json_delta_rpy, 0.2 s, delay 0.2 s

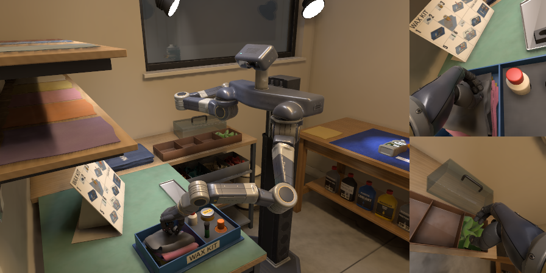R -121 -570 1005, 0 0 -100, -28 -96 0, 36, tips 15 21 124, 24 72 125, 6 72 125, -10 40 66, -21 39 59. L 593 156 855, 1 -2 -100, -54 84 -3, 3, tips 15 -38 123, 23 -55 124, 6 -57 124, -10 -40 61, -21 -40 55. Base. Camera 955 988 1576, -49 -80 -35, -85 53 -3

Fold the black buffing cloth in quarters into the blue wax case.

{"right": {"grip": 0.37}, "left": {"position": {"x": 0.5, "y": 0.1, "z": -0.1}, "grip": 0.07, "thumb": {"thumb_x": -0.3, "thumb_y": 1.3, "thumb_z": 0.6}, "ring": {"ring_x": 0.1, "ring_y": 1.2, "ring_z": 2.3}, "little": {"little_x": -0.3, "little_y": 1.0, "little_z": 1.5}}}
